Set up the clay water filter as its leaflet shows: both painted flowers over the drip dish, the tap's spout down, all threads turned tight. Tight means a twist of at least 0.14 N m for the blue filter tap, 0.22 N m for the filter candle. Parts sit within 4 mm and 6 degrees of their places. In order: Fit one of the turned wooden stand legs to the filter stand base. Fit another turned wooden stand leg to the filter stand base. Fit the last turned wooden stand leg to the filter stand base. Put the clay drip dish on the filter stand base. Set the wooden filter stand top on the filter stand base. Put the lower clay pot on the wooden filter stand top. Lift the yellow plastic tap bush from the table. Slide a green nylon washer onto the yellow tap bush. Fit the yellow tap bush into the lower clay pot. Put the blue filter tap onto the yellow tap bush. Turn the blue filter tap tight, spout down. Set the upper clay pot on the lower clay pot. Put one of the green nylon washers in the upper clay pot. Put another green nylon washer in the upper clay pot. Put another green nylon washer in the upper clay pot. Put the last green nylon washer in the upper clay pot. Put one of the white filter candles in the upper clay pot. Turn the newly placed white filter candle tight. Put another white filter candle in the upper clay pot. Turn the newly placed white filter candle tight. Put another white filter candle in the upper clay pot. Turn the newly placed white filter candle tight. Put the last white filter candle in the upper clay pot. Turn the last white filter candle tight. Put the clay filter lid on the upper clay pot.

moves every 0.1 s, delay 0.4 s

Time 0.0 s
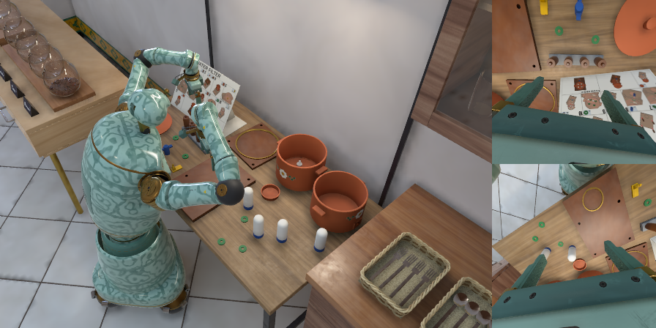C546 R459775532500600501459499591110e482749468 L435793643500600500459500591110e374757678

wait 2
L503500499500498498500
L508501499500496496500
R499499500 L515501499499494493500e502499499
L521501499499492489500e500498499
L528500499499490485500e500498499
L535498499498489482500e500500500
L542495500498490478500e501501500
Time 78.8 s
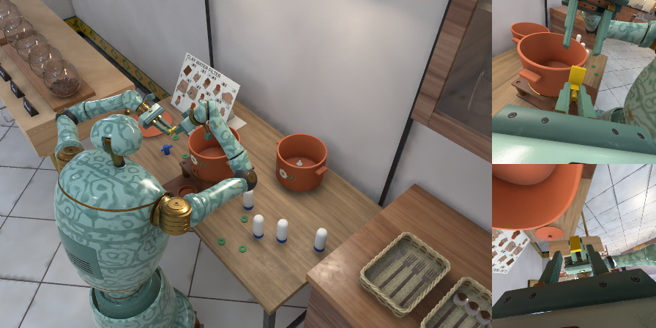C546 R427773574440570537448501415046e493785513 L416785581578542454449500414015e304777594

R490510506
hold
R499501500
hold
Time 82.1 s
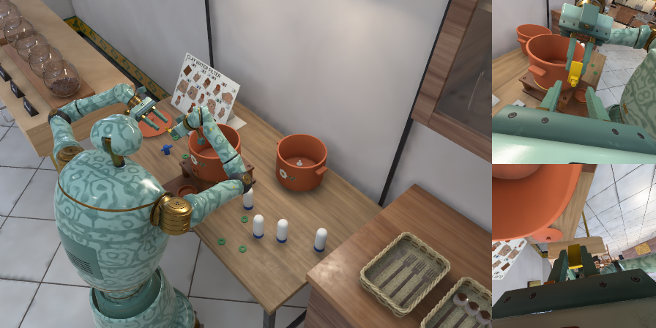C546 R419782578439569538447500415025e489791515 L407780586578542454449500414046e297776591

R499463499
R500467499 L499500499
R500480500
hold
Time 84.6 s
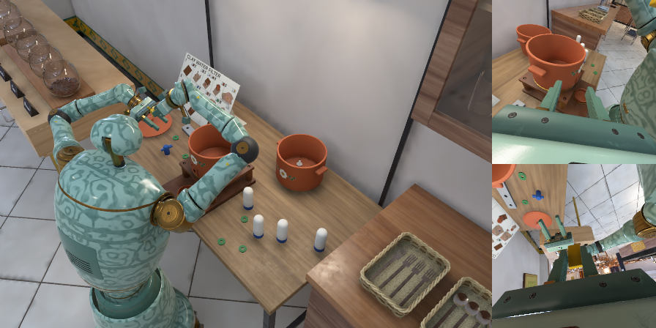C546 R409742563439569538448500415025e494730496 L407780586578542454449501414046e297775591

hold
B498496500
B496488500
B493478500
B489469500
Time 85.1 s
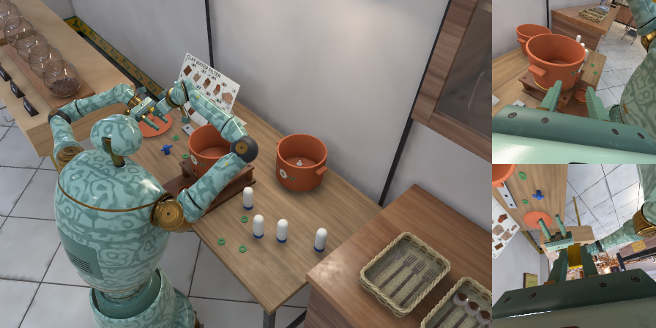C546 R410742563439569538448500415025e494729496 L407780586578542454449500414046e297775591

B486461500
B485454500
B483449500
B481445500
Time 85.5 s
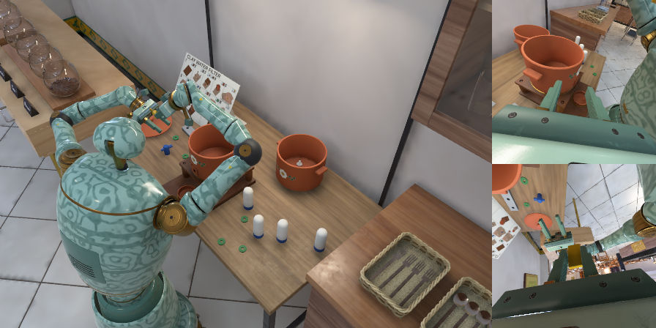C546 R415742556439569538448500415025e499729489 L413781580578542454449500414046e303775585

B481443499
B480442499
B481444500
B482447500
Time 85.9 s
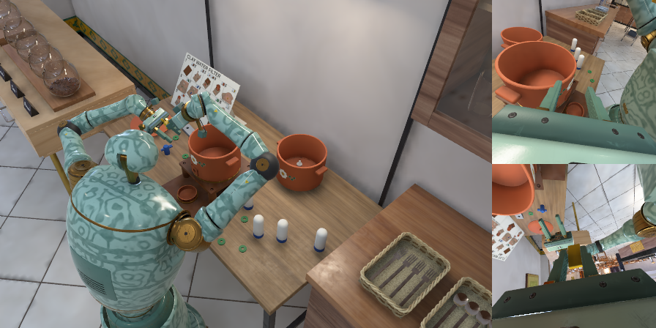C546 R430742539439569538448500415025e514729472 L427781563578542454449500414046e317776568

B484452500
B486458500
B488466500
B491475500
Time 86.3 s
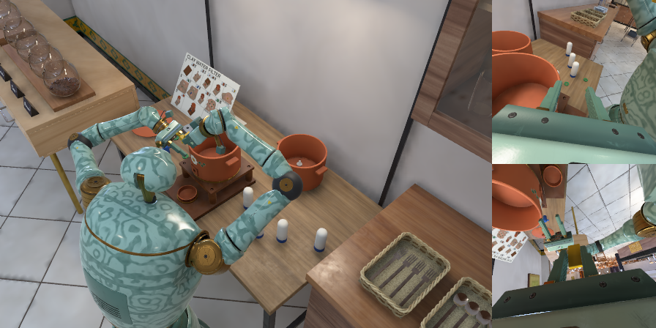C546 R446742520439569538448500415025e530729453 L443780543578542454449500414046e333775549

B495484500
hold
hold
hold
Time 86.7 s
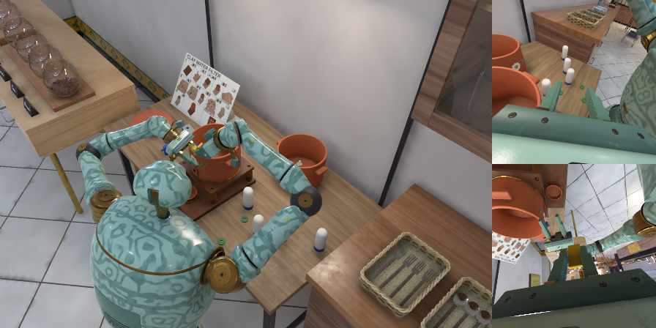C546 R456742507439569538448500415025e540729441 L453780531578543454449500414046e343775537

hold
hold
hold
hold
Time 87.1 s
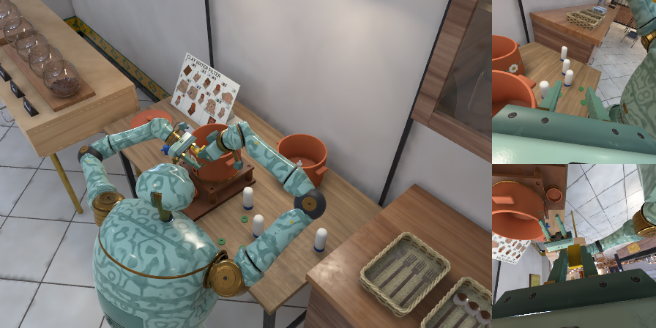C546 R457742507439569538448500415025e541729440 L454781530578542454449500414046e345775535

hold
L500501498501500501500
L503512492503500506500
L506525483505499513500
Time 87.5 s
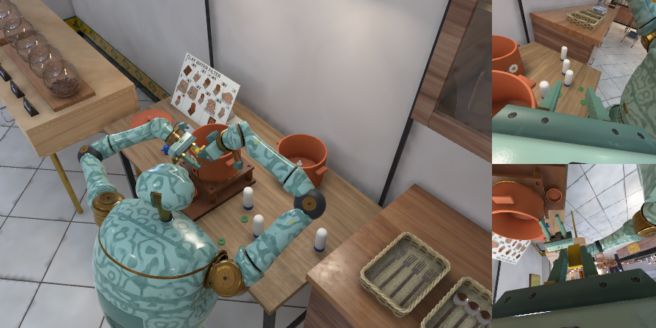C546 R457742507439569538448500415025e541729440 L454780530578542454449500414046e345775535

L509537475508498520500
L510544471511498524500
L511548469512497526500
L511549469512496526500
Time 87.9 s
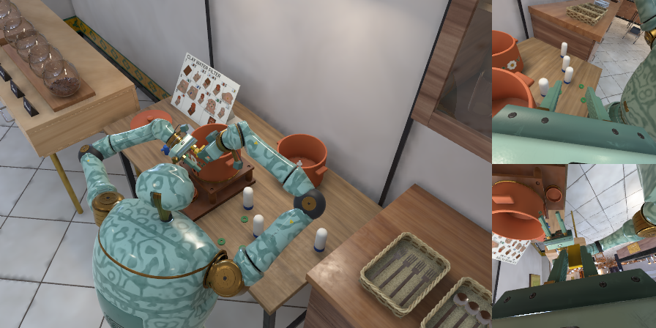C546 R457742507439569538448500415025e541729440 L456786527574551456449499414046e347775537

L510549469513496526500
L509549468514496527500
L509547469514496526500
L509546470515496526500e583487493
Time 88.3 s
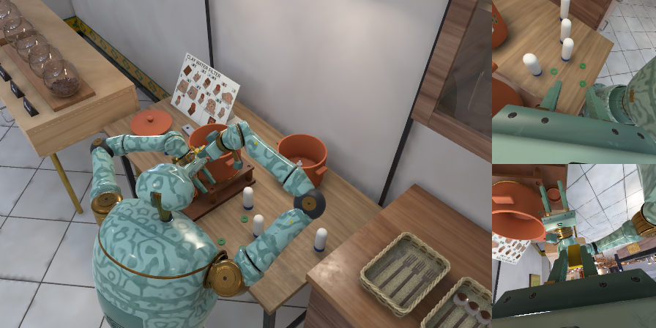C546 R457742507439569538448500415025e541729440 L461806514551580468454494411046e362771542

L508543471514496524500e582490484
L507538473513496521500e575497477
L506531478511497517500
L505523483509497513500
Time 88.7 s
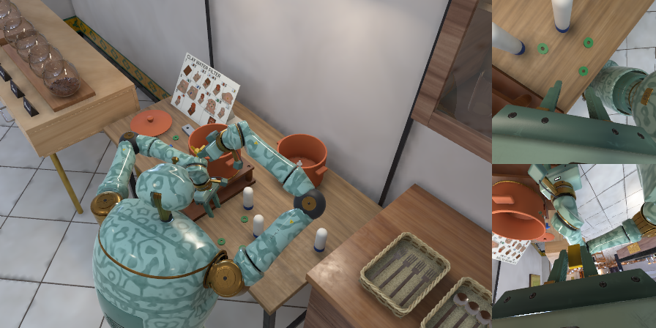C546 R457742507439570538448500415025e541729440 L465827501518598487461495408046e393766544

L502513490505498507500
hold
L499500499500500500500
hold
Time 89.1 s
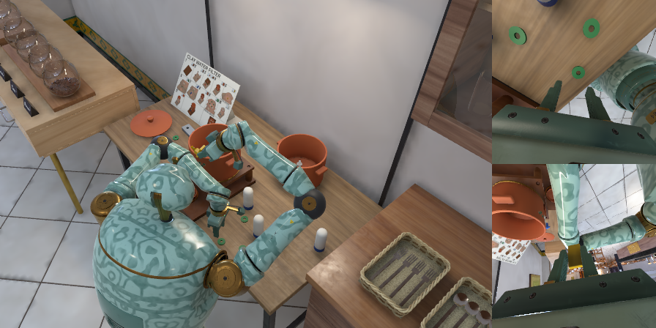C546 R457742507439569538448500415025e541729440 L468841492491600503467500406046e420766534

L501501499
L501511499500501500500
L501523499
L501527499
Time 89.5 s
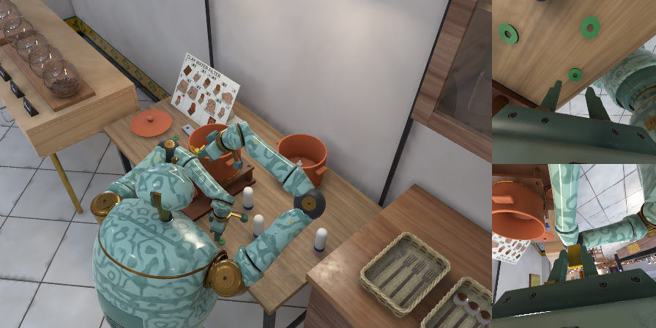C546 R457742507439569538448500415025e541729440 L468842491489599504468500405046e422766533

L500524499
L500514499
hold
L500500500500500499500
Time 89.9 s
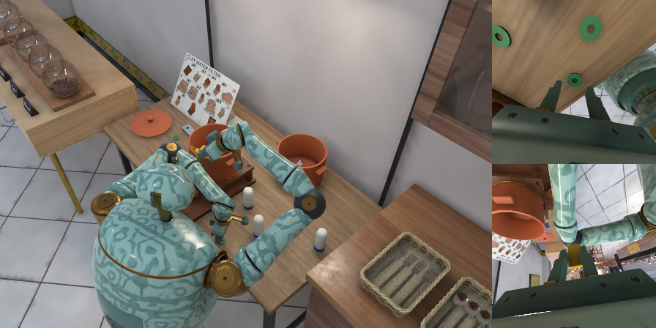C546 R457742507439569538448500415025e541729440 L469850490489599504467500406046e423771532

hold
L500500500500500500480
hold
hold
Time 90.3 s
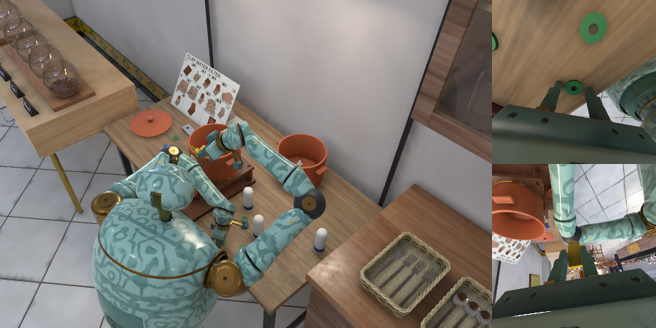C546 R457742507439569538448500415025e541729440 L469854490489599504467500406046e424773532

hold
L500500500500500500492
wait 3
L498485501500500499500
L493471504
L479467515499500499500
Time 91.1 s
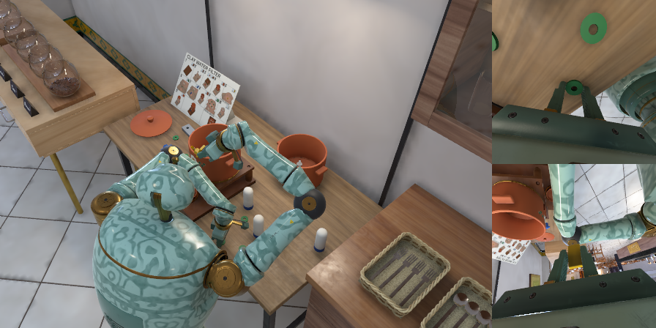C546 R457742507439569538448500415025e541729440 L469854490489599504467500406031e423774532

L466472526499500498500
L457477533499500498500
L453481535499500498500
L452482535499500498500
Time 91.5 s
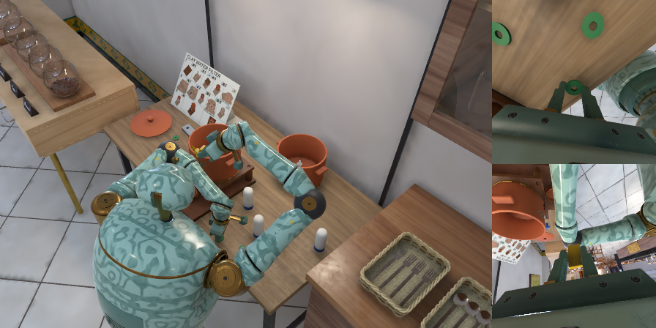C546 R457742506439569538448500415025e541729440 L465844493491599504467501406031e418767536

L452482535499500498500
L452482535499500499500
L452482536499500499500
L454483534499500498500
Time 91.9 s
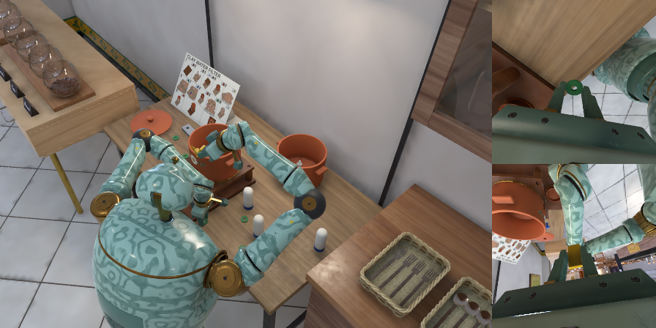C546 R457742507439569538448500415025e541729440 L446836508496600503467501406031e390760543

L458484531499500498500
L466487525
L474490519500500500500
L485495511
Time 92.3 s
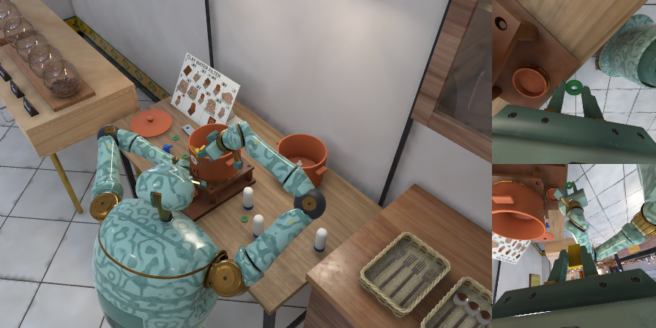C546 R457742507439569538448500415025e541729440 L427828522499600501467501406031e359756540

L494498504500500500500
hold
hold
L500499500
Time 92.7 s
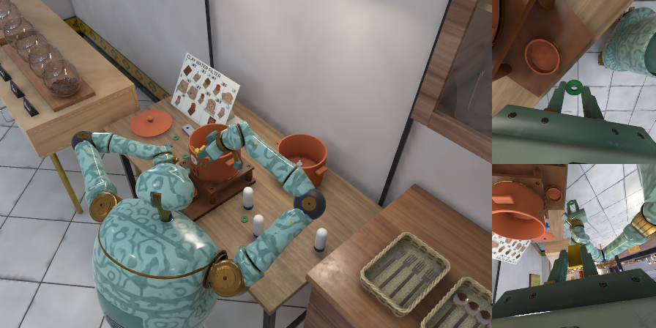C546 R457742507439569538448500415025e541729440 L415824531501600501467501406031e344757534

R500500499 L500496500
R500501500e501497498 L500493499e499501499
Re501494497 L500489499e498499498
Re500493496 L499487499e498495497
Re501494497 L499485499501500500500e499493497
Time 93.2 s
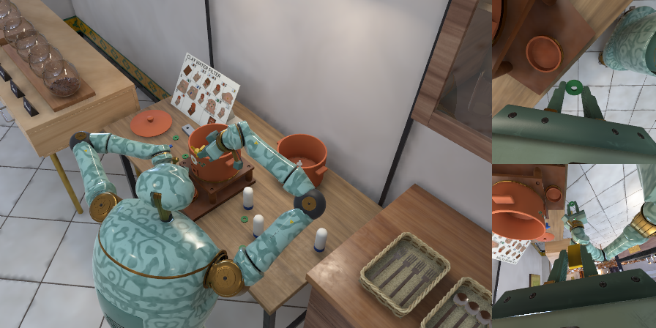C546 R457742507439569538448500415025e541729440 L415824531501600501466501406031e343757534

R501501500e501492496 L500483500e499489496
Re500488495 L500480499e499485495
R499500497e500488495 L500479498e499484496
Re499488495 L500479499e499483495
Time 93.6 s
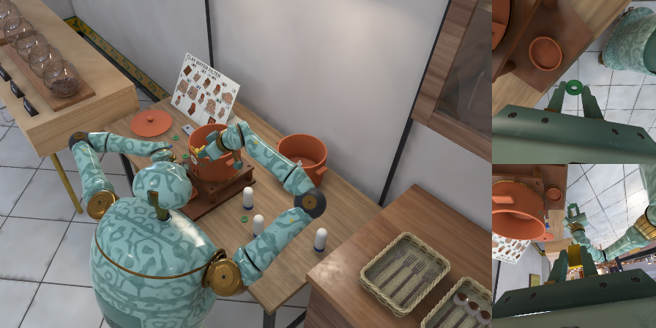C546 R457742507439569538448501415025e541727439 L415819531501600501467501406031e343755533

Re499489495 L500479500e499483495
Re499488495 L500478500e499483495
Re499489496 L500479500e500483495
R500499499e499489496 L500480500e500484496
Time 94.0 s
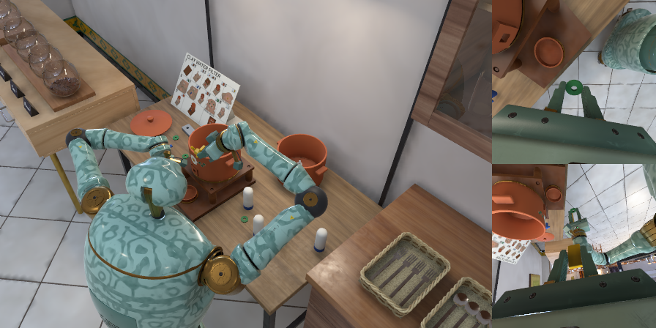C546 R457742506439569538448501415025e541722436 L415810530501600501467501406031e343748531

Re499490496 L500482500e500486496
R500500499e499491497 L500485499e500488497
R499498499e499492497 L500487500e500489497
Re499494498 L500490499e500493498
